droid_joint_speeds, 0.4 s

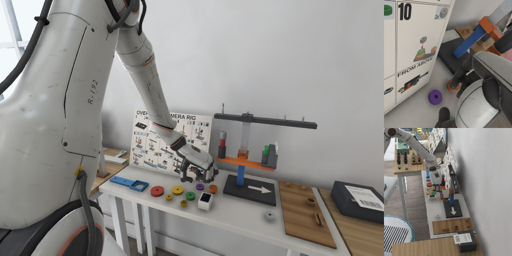R joints -32 26 117 -69 54 109, 559 163 37, -1 -1 -100, 66 -75 0, 27, tips 24 33 155, 23 101 157, 9 62 106, -14 57 94, -30 56 85. Torso joints 472. Camera 74 -211 481, 72 62 -31, 65 -76 1

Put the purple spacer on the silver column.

[0.01, 0.13, -0.12, -0.01, -0.01, 0.01, 0.81, 0.000, 0.000, 0.000, 0.000, 0.000, 0.000, 0.000, 0.000, 0.000, 0.000, 0.000, 0.000, 0.000, 0.000, 0.000, 0.000]
